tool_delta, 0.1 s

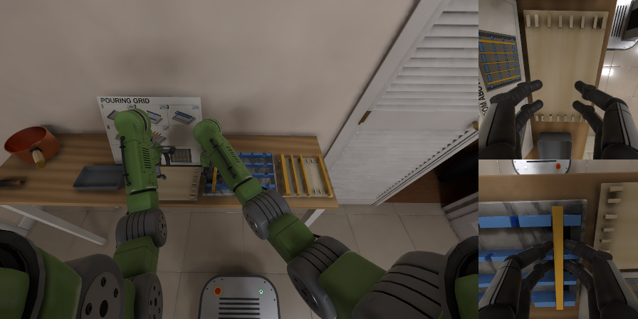R -102 681 430, -1 100 0, -100 -1 1, 12, tips 18 -13 146, 18 15 146, -18 15 146, -18 -13 147. L -314 635 419, 0 100 0, -1 0 -100, 50, tips 19 33 147, 18 -33 147, -18 -33 147, -18 33 147. Base. Camera 723, 0 80 60, 100 0 0

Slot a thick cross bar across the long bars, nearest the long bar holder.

R500499493500500500503t500498500i500502500m500502500r500498500 L500500500500500500500t500500500i500500500m500500500r500500500 B500500500
